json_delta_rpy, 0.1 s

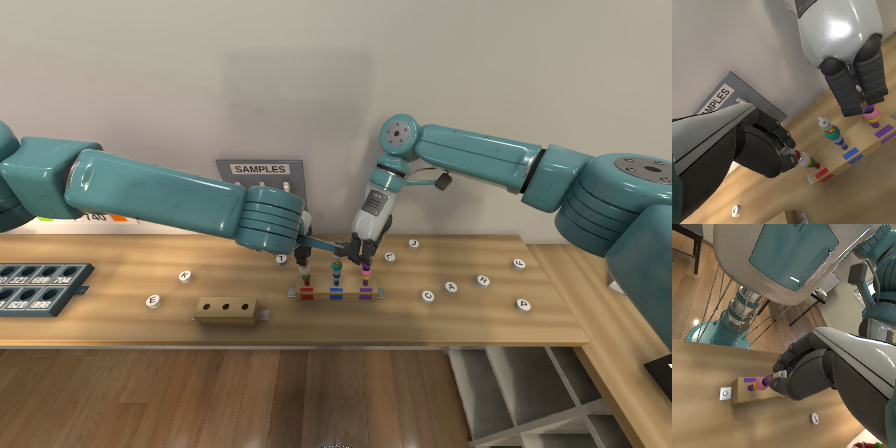R 458 -64 140, 0 -1 -100, -79 61 -1, 8, tips 15 36 124, 23 58 125, 6 60 125. L 454 65 140, -1 1 -100, -100 -4 1, 8, tips 15 -36 124, 24 -58 125, 6 -59 124. Base. Head 0 45. Camera 136 0 547, 71 0 -71, 0 -100 0

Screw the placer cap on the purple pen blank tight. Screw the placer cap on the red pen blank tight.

{"right": {"position": {"x": -0.7, "y": -0.5, "z": -0.2}, "rotation": {"roll": -0.1, "pitch": 0.1, "yaw": -11.1}, "grip": 0.00, "thumb": {"thumb_x": 0.0, "thumb_y": 1.6, "thumb_z": -0.4}, "index": {"index_x": 0.3, "index_y": -1.6, "index_z": -0.3}, "middle": {"middle_x": 0.0, "middle_y": -1.4, "middle_z": -0.2}}, "left": {"position": {"x": -0.5, "y": 0.0, "z": -0.5}, "rotation": {"roll": -0.1, "pitch": 0.0, "yaw": -11.1}, "grip": 0.00, "thumb": {"thumb_x": 0.1, "thumb_y": -2.7, "thumb_z": -1.0}, "index": {"index_x": -0.1, "index_y": 1.7, "index_z": -0.6}, "middle": {"middle_x": 0.0, "middle_y": 1.3, "middle_z": -0.6}}}
